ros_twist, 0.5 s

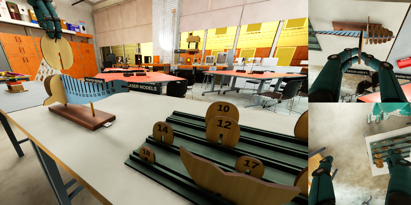R 292 -329 1333, 0 0 -100, 0 100 0, 126, tips 0 -75 146, 12 74 147, -12 74 147. L 294 653 1155, 15 -5 -99, -19 98 -8, 0, tips 0 9 145, 12 -8 147, -12 -8 146. Base. Head 41 20. Camera 178 61 1063, 71 62 -34, 66 -75 0

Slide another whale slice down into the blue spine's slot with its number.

right_twist: {linear: {x: 0.000, y: 0.000, z: 0.000}, angular: {x: 0.00, y: 0.00, z: 0.00}}
right_gripper: {position: 0.126}
right_thumb: {thumb_x: 0.000, thumb_y: 0.000, thumb_z: 0.000}
right_index: {index_x: 0.000, index_y: 0.000, index_z: 0.000}
right_middle: {middle_x: 0.000, middle_y: 0.000, middle_z: 0.000}
left_twist: {linear: {x: -0.001, y: 0.002, z: -0.014}, angular: {x: 0.00, y: 0.00, z: 0.00}}
left_gripper: {position: 0.000}
left_thumb: {thumb_x: 0.000, thumb_y: 0.000, thumb_z: 0.000}
left_index: {index_x: 0.000, index_y: 0.000, index_z: 0.000}
left_middle: {middle_x: 0.000, middle_y: 0.000, middle_z: 0.000}
cmd_vel: {linear: {x: 0.000, y: 0.000}, angular: {z: 0.000}}
head: {pan: 0.00, tilt: 0.00}
